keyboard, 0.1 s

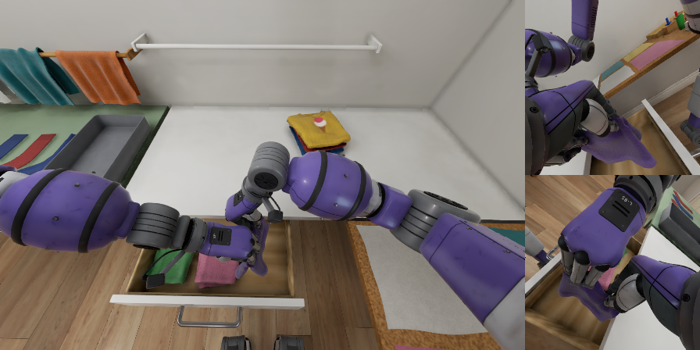R -27 476 209, 31 95 0, -95 31 0, 1, tips 17 35 125, 21 51 126, 4 49 127, -12 47 121. L -32 475 124, 31 95 0, -95 31 -1, 0, tips 13 -37 124, 21 -51 126, 2 -50 127, -12 -48 122. Base. Head 0 52. Camera 1356, 0 78 62, 100 0 0

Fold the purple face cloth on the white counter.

R> a2 r11 w4 x1 L> a2 r11 w4
